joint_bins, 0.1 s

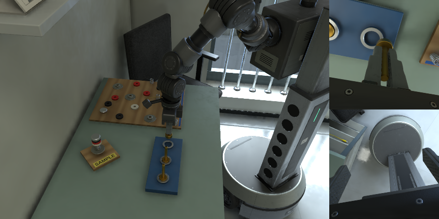R joints 140 -5 -93 112 -60 42 -142, 311 55 1075, 0 0 -100, 0 -100 0, 110. L joints 30 135 -98 110 -26 20 -55, 8 700 865, 0 0 -100, 78 -63 0, 9. Torso joints 636. Base. Camera -642 1152 1616, 64 -42 -64, -53 -85 2

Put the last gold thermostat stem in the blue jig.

128 128 128 128 128 128 128 255 129 127 125 125 129 129 126 0 128 128 128 128
